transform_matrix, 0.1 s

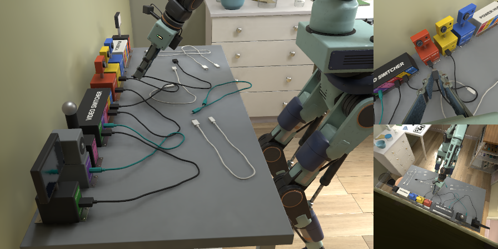R 629 71 899, 53 -18 -83, -31 -95 0, 18. Base. Camera 516 1093 1313, -2 -86 -51, -100 3 -2
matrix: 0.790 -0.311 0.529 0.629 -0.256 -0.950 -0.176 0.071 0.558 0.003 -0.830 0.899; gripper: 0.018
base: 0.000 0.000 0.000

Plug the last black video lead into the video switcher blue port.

matrix: 0.822 -0.150 0.550 0.638 -0.127 -0.989 -0.079 0.107 0.555 -0.005 -0.832 0.899; gripper: 0.000
